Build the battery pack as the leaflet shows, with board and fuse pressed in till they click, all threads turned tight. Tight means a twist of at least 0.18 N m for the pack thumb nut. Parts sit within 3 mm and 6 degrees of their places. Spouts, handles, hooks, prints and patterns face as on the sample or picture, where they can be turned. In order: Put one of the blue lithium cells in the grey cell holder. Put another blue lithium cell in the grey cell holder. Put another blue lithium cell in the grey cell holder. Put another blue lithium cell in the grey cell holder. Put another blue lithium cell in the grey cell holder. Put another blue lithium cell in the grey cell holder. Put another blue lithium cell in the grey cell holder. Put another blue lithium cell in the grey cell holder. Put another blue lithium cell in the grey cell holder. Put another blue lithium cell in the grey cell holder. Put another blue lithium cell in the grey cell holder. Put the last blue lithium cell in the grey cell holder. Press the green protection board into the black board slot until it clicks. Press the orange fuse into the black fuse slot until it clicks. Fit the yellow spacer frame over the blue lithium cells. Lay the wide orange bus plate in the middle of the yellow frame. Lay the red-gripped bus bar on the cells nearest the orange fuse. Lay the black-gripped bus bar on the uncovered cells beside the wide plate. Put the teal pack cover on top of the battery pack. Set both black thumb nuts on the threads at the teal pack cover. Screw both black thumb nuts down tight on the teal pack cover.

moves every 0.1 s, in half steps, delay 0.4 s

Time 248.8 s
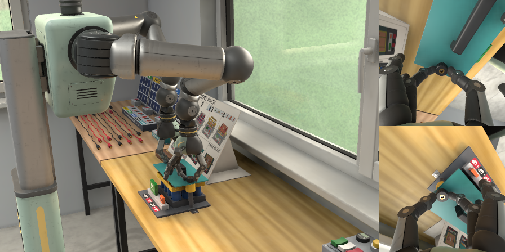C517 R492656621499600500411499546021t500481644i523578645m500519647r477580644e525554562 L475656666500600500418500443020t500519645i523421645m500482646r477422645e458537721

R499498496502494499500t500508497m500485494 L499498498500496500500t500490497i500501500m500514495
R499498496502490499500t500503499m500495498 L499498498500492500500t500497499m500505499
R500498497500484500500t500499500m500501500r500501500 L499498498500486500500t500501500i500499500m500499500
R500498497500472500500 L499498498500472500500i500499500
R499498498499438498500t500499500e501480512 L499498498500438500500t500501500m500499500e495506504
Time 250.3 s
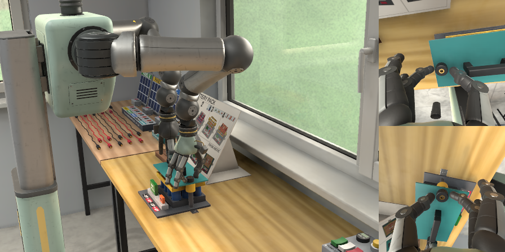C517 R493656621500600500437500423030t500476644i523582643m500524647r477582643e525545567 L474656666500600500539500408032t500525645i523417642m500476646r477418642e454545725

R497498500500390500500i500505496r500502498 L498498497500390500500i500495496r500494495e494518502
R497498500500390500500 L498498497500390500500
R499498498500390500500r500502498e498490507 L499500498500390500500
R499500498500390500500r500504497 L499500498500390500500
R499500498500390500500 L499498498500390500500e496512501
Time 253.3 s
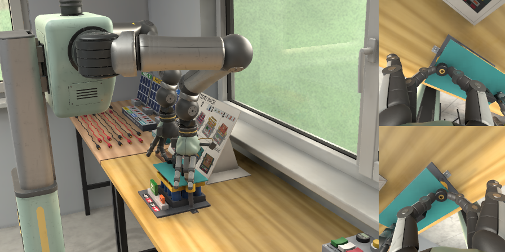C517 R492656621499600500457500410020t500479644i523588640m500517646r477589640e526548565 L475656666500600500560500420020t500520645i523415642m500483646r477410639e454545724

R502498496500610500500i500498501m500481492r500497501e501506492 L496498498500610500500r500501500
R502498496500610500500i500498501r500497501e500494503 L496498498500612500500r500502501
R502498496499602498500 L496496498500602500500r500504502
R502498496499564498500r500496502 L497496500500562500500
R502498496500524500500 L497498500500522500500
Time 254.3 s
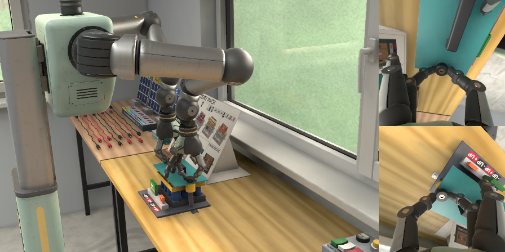C517 R492656621499600500414499550020t500480644i523580645m500518646r477579645e525554562 L475656665500600500415500447020t500519645i523411640m500482646r477419644e458537721

hold
R499498498500500500500
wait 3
Rt500509497r500499500 Lt500488496m500518493
R500498497500496497500t500505499m500491497 L497496500501498502500t500494498m500509497
R501498494500490497500t500499500m500500501r500501500 L497496500501494502500t500501500m500501500
R501498494499484498500m500501500r500501500 L497498500500486500500m500499500
R502498496499472498500t500499500 L497498500500472500500t500501500
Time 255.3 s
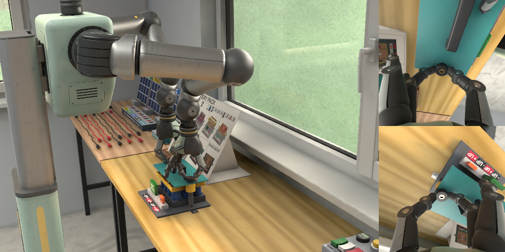C517 R492656621499600501414498551020t500480644i523579645m500518646r477579645e525554562 L475656665500600500416500446020t500519645i523411640m500482646r477422645e458538721

R500500497500438500500t500498500m500499499 L497498500500440500500t500501500m500500499
R498500497500406500500t500498500m500499499 L499498498500408500500t500502500m500499500
R498500497500392500500t500496500m500501499e501476512 L500498497500392500500t500505500m500497500
R496498498500390500500t500498500 L499498498500390500500m500496500
R497498500500390500500 L499498498500390500500t500503500i500495496m500497500r500491495e492516506
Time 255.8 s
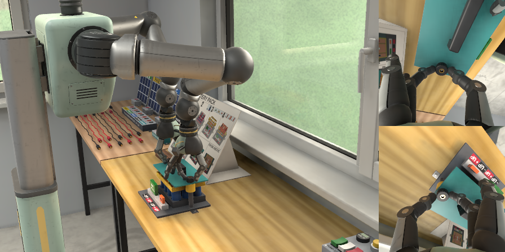C517 R493656621500600500406500533025t500479644i523579645m500522647r477579645e526553563 L474656666500600500427500432024t500521645i523411640m500480647r477422645e457539722

R497500500500388500500t500499500i500508496m500502500r500508496 L499500498500388500500i500491493r500485491
R498498501500390500500i500513492r500513492e500474516 L499498498502390499500i500492494r500480488
R497498500500390500500t500498500i500514492r500517489 L499498498500390500500r500484489
R499498498500390500500i500512492r500515489 L499498498500390500500i500489491r500489492
R497498500500388500500i500511491r500512491e496474518 L497500500500390500500i500491493r500495496
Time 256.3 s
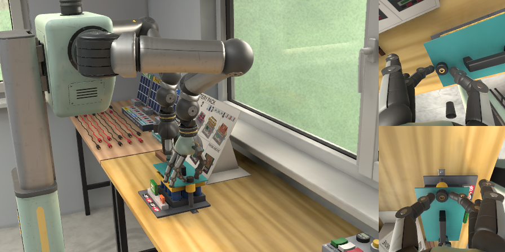C517 R493656620500600500422500438028t500477644i523580645m500522646r477579645e526547566 L474656666499600500519500402032t500525645i523411640m500476647r477419644e454544724

R497498500500390500500 L499498498500390500500e496514501
R499498498500390500500i500506495 L498498497500390500500r500496496
R499498498501390502500r500502498e495472514 L499498498500390500500r500498498
R499498498501390502500e496486511 L499500498500390500500
R499500498500390500500e500498503 L499498498500390500500
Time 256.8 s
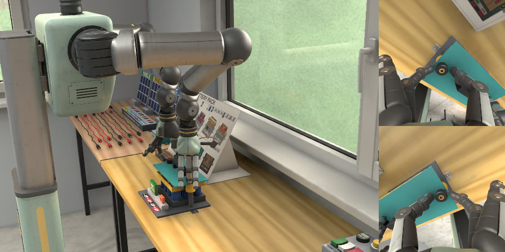C517 R493656620500600499515499401031t500475644i523597634m500524646r477599632e525539571 L474656666500600500594500467032t500526645i523400631m500476647r477400632e452550726

R499500498500390500500 L499498498500390500500
R497498500500390500500 L499500498500390500500
R497498500500398500500 L497500500500398500500e506494495
R497498500500438500500 L497498500500438500500
R500498497500478500500 L499496498500478500500
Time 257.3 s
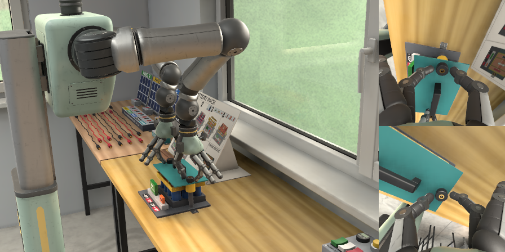C517 R493656620500600500593500463032t500475644i523602629m500524646r477602629e524535574 L474655666500600500576500565032t500526645i523398629m500476647r477398629e449554727

hold
hold
R497500500500504500500t500501500m500499500 L499500498500504500500t500498500m500502500
R497500500500508500500t500504500m500496500 L500500497500508500500t500495500m500505500
R499498498500514500500 L500498497500514500500m500505500
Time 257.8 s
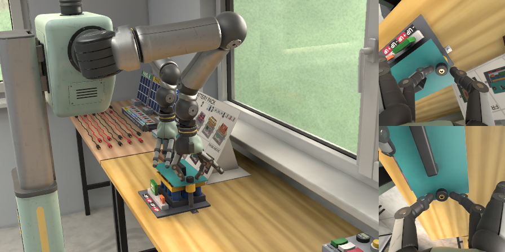C517 R493656620500600499598500522032t500475644i523602629m500524646r477602629e523532577 L474656666500600500526500597032t500526645i523398629m500476647r477398629e450553727

R499498498502526499500t500504500m500496500 L499498498500526500500t500495500m500505500e506490495
R499500498502560499500t500504500m500496500 L499498498500560500500t500495500m500505500
R500500497500594500500t500504500m500496500 L499498498500594500500t500499500m500502500
R500498497500606500500t500502499m500495498 L499498498502606499500t500492497i500502502m500512495r500502502
R499498498500610500500t500509497i500498502m500485494r500497503 L499498498502610499500t500486494i500505505m500522490r500506505e511480494
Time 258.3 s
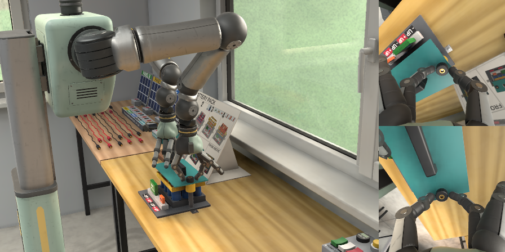C517 R493656621500600499599500513026t500477644i523602629m500521646r477602629e523533576 L475656666500600500534500594024t500522645i523398629m500480647r477398629e451552727

R499500498500610500500t500516494i500494505m500476489r500494505 L499498498500610500500t500481492i500506505m500528486
R499498498500612500500t500518493i500492506m500474488r500494505e505520486 L500498497500612500500i500506505r500506505
R499498498500610500500t500519492i500493506m500474488r500494505 L499498498500612500500t500481492i500506505m500528487r500506505
R500498500499612498500i500494505r500494505 L499496498500612500500i500506505r500506505
R500498497499612498500i500493504r500493505 L499496498500610500500i500507505r500507505e511476491
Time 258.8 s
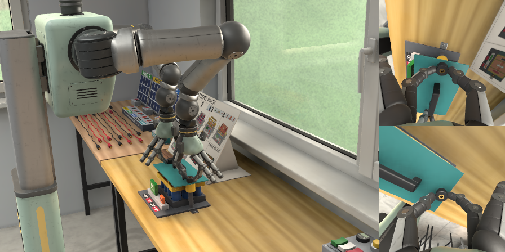C517 R493656620500600500572500431021t500479644i523602630m500517646r477601630e525540570 L474656666500600500595500532020t500520645i523400632m500482646r477401632e453548726

R500498497502610499500r500493505 L499498498500610500500
R500498497502610499500r500493504 L498496497500610500500
R502498496500608500500t500518493r500493504 L498496497499608498500i500503502r500503502
R502498496499608498500r500494504 L499498498499610498500e511478489
R502498496499610498500r500493503 L499496498502612499500
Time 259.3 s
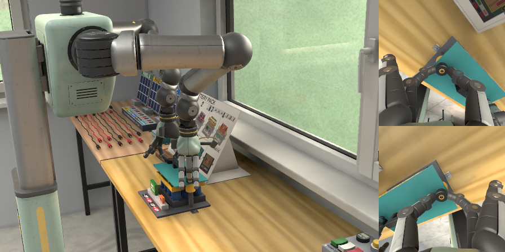C517 R492656621499600500476500403019t500480644i523590639m500517646r477592638e526547566 L475656666499600500575500434019t500519645i523409639m500483646r477409639e455543723

R502498496500612500500e500514490 L498496497502610499500e503500500
R502498496500610500500r500498501 L499498498500608500500
R502498496499610498500r500497501e500496503 L499496498500610500500
R501498494499602498500 L499496498500604500500
R501498494499564498500 L499498498500564500500
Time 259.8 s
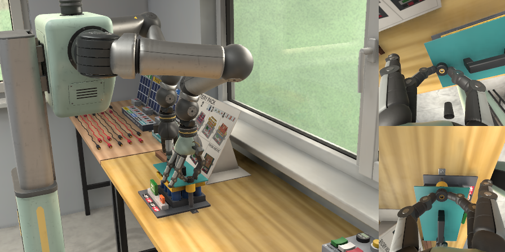C517 R492656621499600500404499471019t500481644i523584643m500517646r477582643e525553563 L475656666500600500480500402019t500519645i523413641m500483646r477413641e457539721

L499496498500524500500
hold
hold
hold
hold
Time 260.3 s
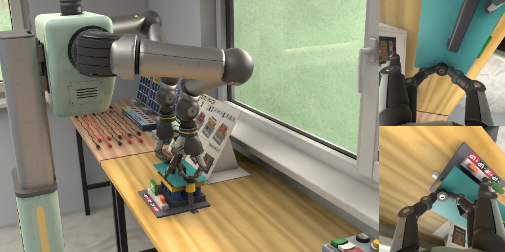C517 R492656621499600500413499549019t500482644i523584643m500518646r477578645e525554562 L475656666500600500416500446019t500519644i523413641m500482646r477413641e459536720

hold
L499494498
hold
hold
R499498498500500500500
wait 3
R499498498500500500500
hold
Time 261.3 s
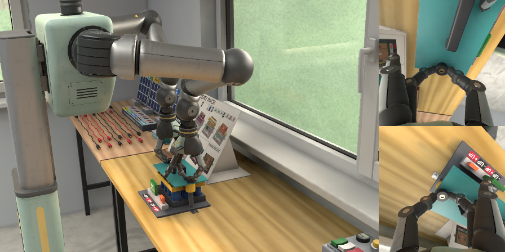C517 R492656621499600500413499550019t500481644i523584643m500518646r477577645e525554562 L475656666500600500416500446019t500519645i523413641m500482646r477413641e458536720

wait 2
Rt500516494i500505497 Lt500483493m500527487
R499498496500496497500t500508497i500502499m500486495 L498494497500496500500t500492497m500514495
R501498494500492497500t500500499i500499500m500500501 L498494497500492500500t500501500m500500501
R501498494499484498500t500499500i500498501m500501500 L499496498500486500500m500499500
R499498496500472500500 L499496498500474500500
R498498497500442500500t500499500i500498502m500499499 L499498498500442500500t500500499m500500499
R499500498500412500500t500498500i500501500m500500499r500503499 L499498496500412500500t500501499m500499499
